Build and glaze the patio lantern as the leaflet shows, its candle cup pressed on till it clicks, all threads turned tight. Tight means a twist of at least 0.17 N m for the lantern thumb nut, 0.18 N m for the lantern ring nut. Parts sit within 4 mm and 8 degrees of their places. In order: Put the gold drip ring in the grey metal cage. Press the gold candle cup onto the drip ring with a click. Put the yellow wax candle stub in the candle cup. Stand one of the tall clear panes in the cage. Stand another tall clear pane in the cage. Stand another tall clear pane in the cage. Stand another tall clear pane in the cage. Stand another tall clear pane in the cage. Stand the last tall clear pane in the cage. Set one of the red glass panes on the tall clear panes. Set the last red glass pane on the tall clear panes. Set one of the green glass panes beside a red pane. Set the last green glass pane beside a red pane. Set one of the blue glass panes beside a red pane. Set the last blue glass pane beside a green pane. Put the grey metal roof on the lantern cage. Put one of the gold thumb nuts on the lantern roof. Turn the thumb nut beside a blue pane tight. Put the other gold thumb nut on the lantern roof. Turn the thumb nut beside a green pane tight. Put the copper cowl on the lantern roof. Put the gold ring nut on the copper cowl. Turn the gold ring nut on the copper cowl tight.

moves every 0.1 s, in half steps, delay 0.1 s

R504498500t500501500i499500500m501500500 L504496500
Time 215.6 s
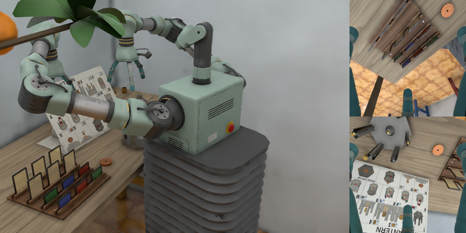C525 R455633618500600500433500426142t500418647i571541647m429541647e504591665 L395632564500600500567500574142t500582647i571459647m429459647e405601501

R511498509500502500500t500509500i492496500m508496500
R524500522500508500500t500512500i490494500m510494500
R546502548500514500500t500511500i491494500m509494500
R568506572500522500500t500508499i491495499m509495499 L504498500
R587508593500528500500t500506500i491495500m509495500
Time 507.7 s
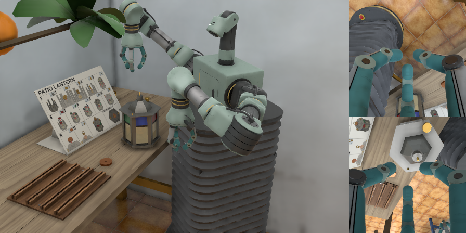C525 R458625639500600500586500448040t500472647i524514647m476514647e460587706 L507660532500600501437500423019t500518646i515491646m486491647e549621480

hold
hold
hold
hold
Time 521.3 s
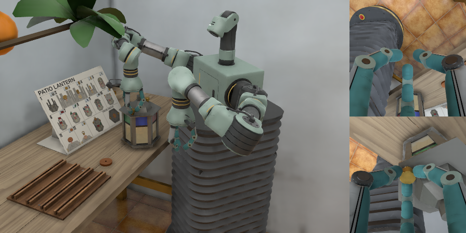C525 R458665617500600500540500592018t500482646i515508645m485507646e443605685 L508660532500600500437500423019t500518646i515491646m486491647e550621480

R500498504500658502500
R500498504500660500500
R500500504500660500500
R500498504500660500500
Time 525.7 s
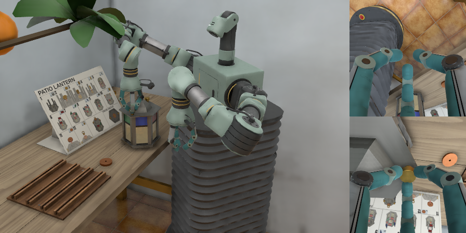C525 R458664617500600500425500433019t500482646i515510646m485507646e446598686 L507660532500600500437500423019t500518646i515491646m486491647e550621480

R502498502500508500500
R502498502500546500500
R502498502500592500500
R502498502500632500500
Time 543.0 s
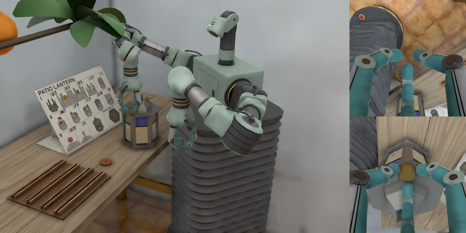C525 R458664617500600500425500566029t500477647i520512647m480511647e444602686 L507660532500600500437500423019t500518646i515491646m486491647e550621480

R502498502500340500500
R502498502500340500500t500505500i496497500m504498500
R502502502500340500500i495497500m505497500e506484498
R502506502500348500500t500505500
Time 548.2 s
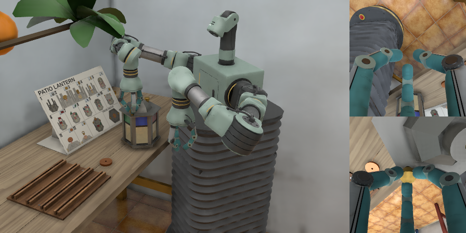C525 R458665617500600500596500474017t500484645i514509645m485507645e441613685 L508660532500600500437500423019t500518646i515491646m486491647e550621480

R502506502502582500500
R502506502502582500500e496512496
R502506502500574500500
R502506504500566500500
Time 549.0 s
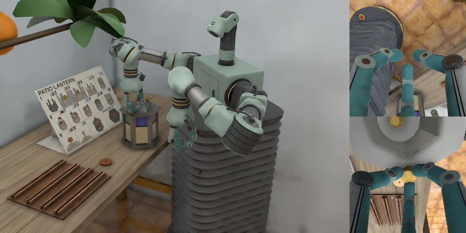C525 R458665617500600500553500415017t500484645i517506645m488510645e440616684 L508660532500600500437500423019t500518646i515491646m486491647e550621480

R504504504500550500500i461486471m531477471
R504504504500550500500
R504504504500550500500
R504504502500550500500i460487471m530475471
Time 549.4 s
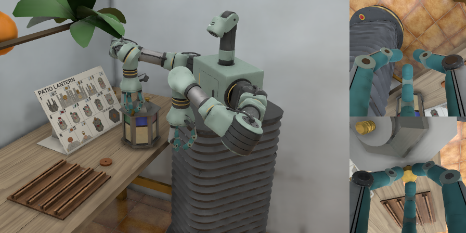C525 R457665617500600500528500404017t500484645i518505646m489511645e440618684 L507660532500600500437500423019t500518646i515491646m486491647e550621480

R504504502502542500500
R504504502502532500500
R504504502500524500500t500526484i459489471m530474471
R504504502500520500500
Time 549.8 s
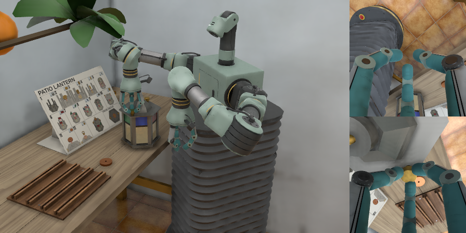C525 R457665617500600500506500400017t500484645i518505646m489511645e439619683 L507660532500600500437500423019t500518646i515491646m486491647e550621480

R504504502500518500500
R504504502500516500500i459490471
R502498502500500500500m529473470
hold
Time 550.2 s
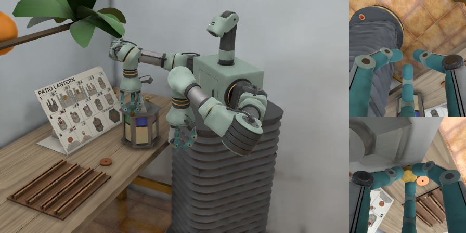C525 R457665617500600500496500400017t500484645i518505646m489511645e439620683 L507660532500600500437500423019t500518646i515491646m486491647e550621480

Ri458491470m529472470
hold
hold
Rt501525485i459490471m530474471
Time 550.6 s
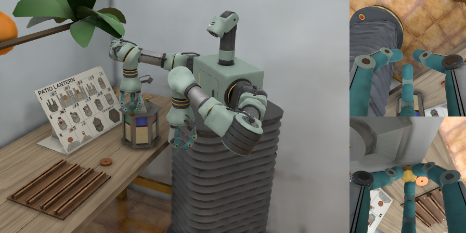C525 R457665617500600500499500400017t500484645i517506646m488510645e439620683 L508660532500600500437500423019t500518646i515491646m486491647e550621480

Rt500512494i479493489m516487489
R502496502t500499500i499500500m500500501
Rt500498500i501501500m499501500
Rt500497500i501502500m497501500
Rt500497500i502502500m497501499
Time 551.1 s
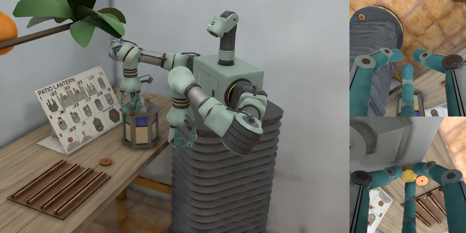C525 R457665617500600500498500400022t500482645i519507646m487512646e439620683 L507660532500600500437500423019t500518646i515491646m486491647e550621480

hold
Rt500499500
Rt500499500i500502500m497500500
R502494500t500495501i503504500m493501501
R502478500t500486501i510509500m486505501
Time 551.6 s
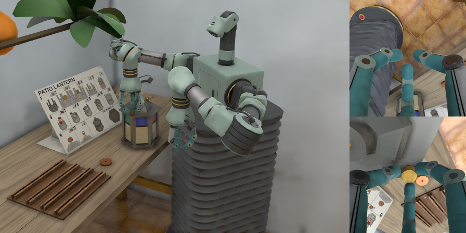C525 R457665617500600500498500400027t500479645i521509646m484513645e439620683 L507660532500600500437500423019t500518646i515491646m486491647e550621480

R498462496500496500500t500481501i514510500m482508501
R476464470500478500500i512508500
R453484438500456500500i507505500
R435528416500436500500
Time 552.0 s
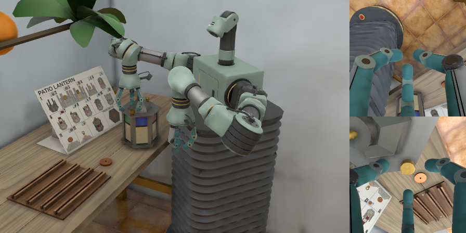C525 R456660615500600500503500400061t500461646i534519646m467520647e440617682 L508660532500600500437500423019t500518646i515491646m486491647e550621480

R429570408500424500500
R431606414500418502500
R436624420500416502500
R440632425498416502500
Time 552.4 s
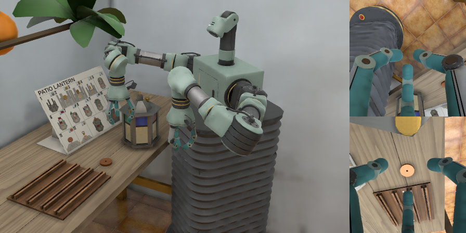C525 R445670601501600500541500409065t500459646i535520646m465521647e438618672 L507660532500600500437500423019t500518646i515491646m486491647e549621480

R444632427498416502500
R447622433498422502500
R455610442500432502500
R467588459500452502500
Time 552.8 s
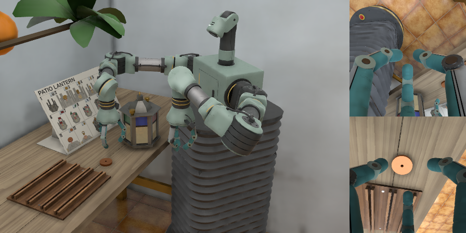C525 R436690590501600500576500435065t500459646i535520646m465521647e437628661 L507660532500600500437500423019t500518646i515491646m486491647e550621480

R482568476
R493542491498488502500
hold
hold
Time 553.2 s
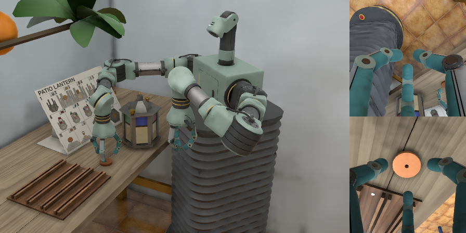C525 R433701585500600501585500448065t500459646i535520646m465521647e437634655 L507660532500600500437500423019t500518646i515491646m486491647e550621480

hold
hold
R500514502
R500530502t500504500i497498500m503498500
R500540502t500511500i491495500m510494500
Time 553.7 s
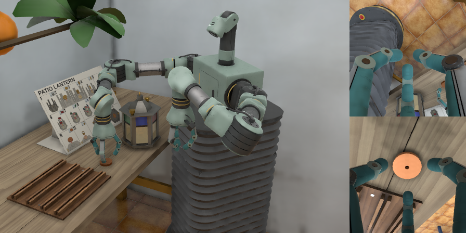C525 R432702585500600500586500449065t500459646i535520646m465521647e437635655 L508660532500600500437500423019t500518646i515491646m486491647e550621480

R500540502t500504499i495497499m505497499
R502526502t500502500i498499500m502499500
R502514502t500501500i499499500m501499500
Rt500506499i493496498m507496498
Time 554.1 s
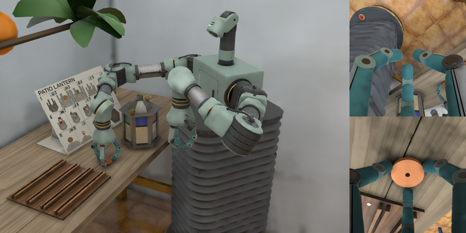C525 R432708585500600500586500448052t500465646i529517646m471517646e437639655 L507660532500600500437500423019t500518646i515491646m486491647e550621480

Rt500511497i487493496m513492496
Rt500513496i483491494m516490494
Ri486492495
hold
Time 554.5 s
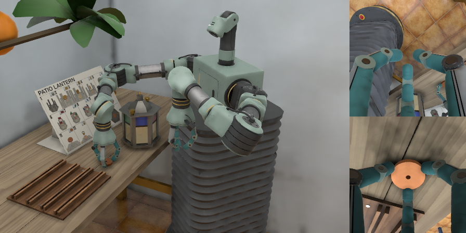C525 R432709585500600500586500448045t500469646i527515645m474515645e437640655 L508660532500600500437500423019t500518646i515491646m486491647e550621480

hold
R500478502
R500454502
R500412502
R503376506
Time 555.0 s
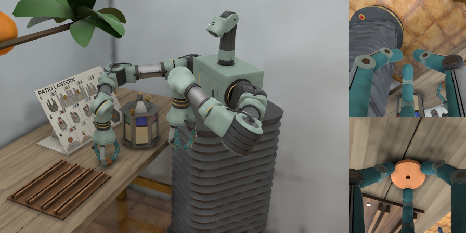C525 R432707585500600500586500448044t500470646i526514645m474515645e437638655 L507660532500600500437500423019t500518646i515491646m486491647e550621480

R512352519500498500500
R523344534500496500500
R539352557500492498500
R552364579500490498500
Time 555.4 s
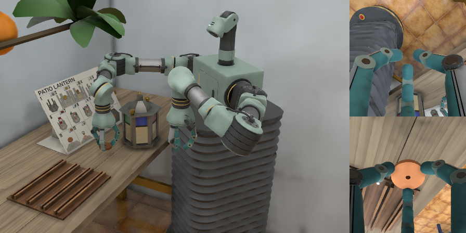C525 R433688587500600500586500449044t500470646i526514645m474515645e437625658 L508660532500600500437500423019t500518646i515491646m486491647e550621480

R562374595500488498500
R568380604500486500500
R570382606500486500500
R570384606502486500500
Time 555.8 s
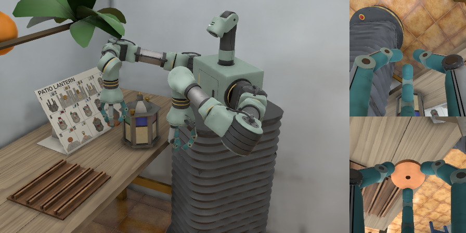C525 R440669597500600500588500453044t500470646i526514645m474515645e439613670 L507660532500600501437500423019t500518646i515491646m486491647e550621480

R571390608502486500500
R575402613502486498500
R580428619500486498500
R580454619500486498500
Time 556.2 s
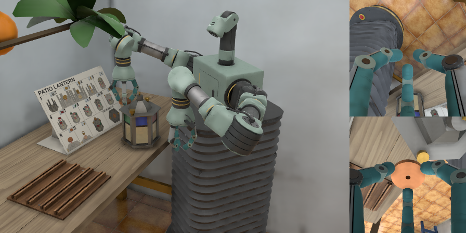C525 R452650616499600500592501461044t500470646i526514645m474515645e444603685 L508660532500600500437500423019t500518646i515491646m486491647e550621480

R566484600
R548504574502492500500
R527510540
hold
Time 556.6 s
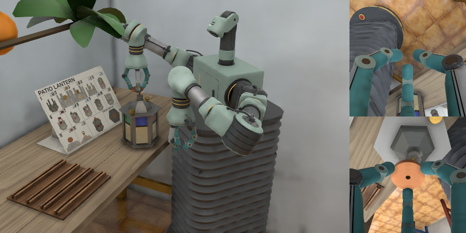C525 R463645632500600499594500467044t500470646i526514645m474515645e449601699 L508660533500600500437500423019t500518646i515491646m486491647e550621480

hold
hold
R504498502
hold
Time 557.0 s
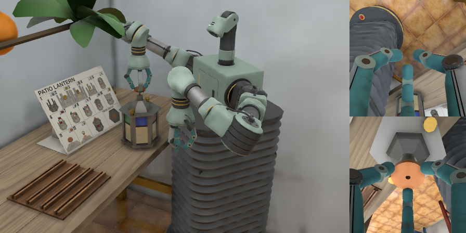C525 R465647634500600500595500468044t500470646i526514645m474515645e449602701 L507660532500600500437500423019t500518646i515491646m486491647e549621480

hold
R502502502
R502506504
R502512504
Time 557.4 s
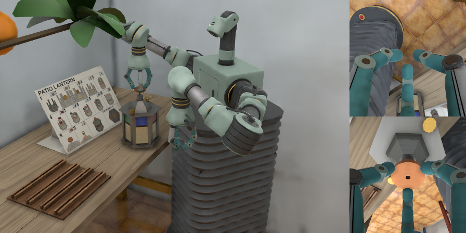C525 R465647634500600500595500468044t500470646i526514645m474515645e449602701 L507660532500600500437500423019t500518646i515491646m486491647e549621480

R502514504
R502514502
R502514502i486494495
R502514502
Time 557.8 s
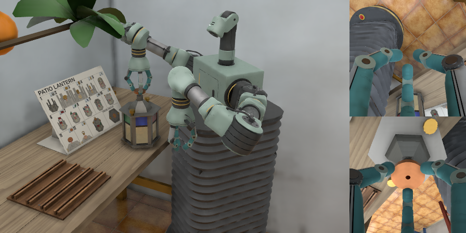C525 R465649635500600500595500468044t500470646i526514645m474515645e449604701 L507660532500600500437500423019t500518646i515491646m486491647e549621480

R502514502
R502514500i487494496m514493495
R502512500t500505499i494497498m507496498
Rt500499500i501500500m500500501
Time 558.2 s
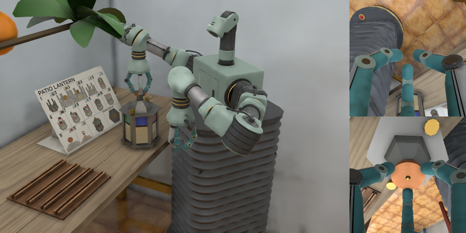C525 R465652635500600500595500468044t500470646i526515645m474515645e449605701 L507660532500600500437500423019t500518646i515491646m486491647e550621480

Rt500498500i501501500m499500500
R502500502t500497500i502501500m498501500
Rt500497500i503502500m497502499
Rt500495500i505503500m495503500
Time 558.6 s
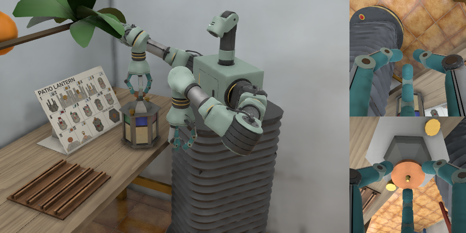C525 R465653635500600500595500468049t500467646i528516646m472516646e448606701 L507660532500600500437500423019t500518646i515491646m486491647e550621480

hold
Rt500496501i503502501
Ri502501501m498501501
Rt500496501i504502501m496502501
Rt500486503i513507503m487508503
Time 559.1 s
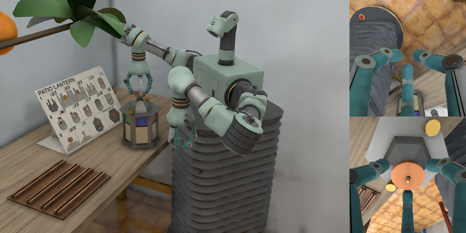C525 R465653635500600500595500468060t500461647i533519647m467519646e448606701 L507660532500600500437500423019t500518646i515491646m486491647e550621480

Rt500472503i526515503m474515503
Rt500466500i532519500m468519500
Rt500471497i526516497m473515497
Rt500482497
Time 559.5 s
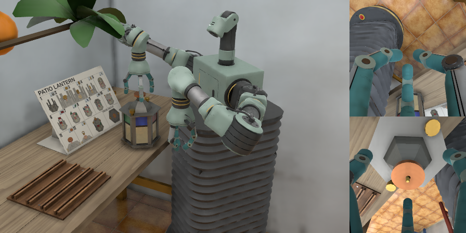C525 R465653635500600500595500468124t500430649i561535650m439535650e448606701 L507660532500600500437500423019t500518646i515491646m486491647e550621480

Rt500491498
hold
Rt500501500i500499500m501500500
R500486504t500514500i492495500m508496500
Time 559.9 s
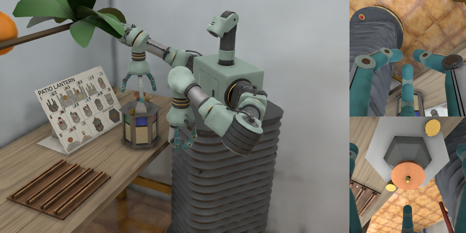C525 R465653635500600500595500468142t500418647i570541647m429541647e448606701 L507660532500600500437500423019t500518646i515491646m486491647e549621480

R495468508t500513500i490494500m511494500
R469454530t500511499i491495499m510495499
R437450561t500506499i491495499m509495499
R404452590t500505500i490494500m510494500
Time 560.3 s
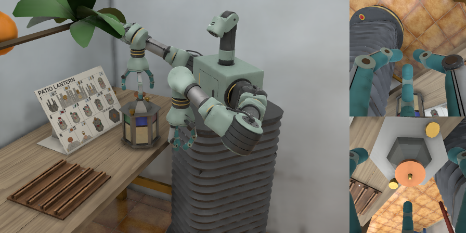C525 R462648637500600501595500468121t500432647i560535647m441535647e449604703 L507660532500600500437500423019t500518646i515491646m486491647e549621480

R386454611t500505500i489494500m511493500
R378454618t500505500i489494500m511493500
R374454622500500500500t500507500i490494500m511494500
R374454622t500508500i490494500m511494500
